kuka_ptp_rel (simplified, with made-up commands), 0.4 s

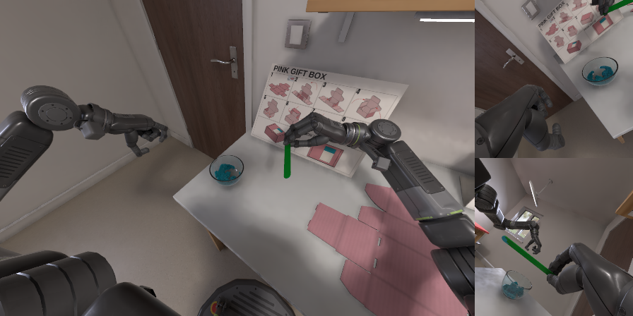R joints 70 18 -49 70 140 -69 -75, 513 58 966, -23 81 -54, -14 52 84, 0, tips 16 40 123, 22 51 125, 7 50 125, -10 43 56, -22 42 51. L joints 133 108 -99 124 93 -73 3, 369 432 953, 8 -2 -100, -96 26 -8, 22, tips 16 -21 107, 16 -73 108, 6 -44 74, -10 -40 66, -22 -39 59. Torso joints 187. Base. Head 24 38. Camera 149 37 1270, 61 32 -73, 40 -91 -6

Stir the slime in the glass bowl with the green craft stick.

R: PTP_REL {A1 8.15, A2 2.71, A3 -9.79, A4 16.56, A5 -21.07, A6 20.99, A7 11.62}
R: GRIP(0.2)
R: SET_thumb({thumb_x -1.4, thumb_y 0.1, thumb_z 0.0})
L: GRIP(22.0)
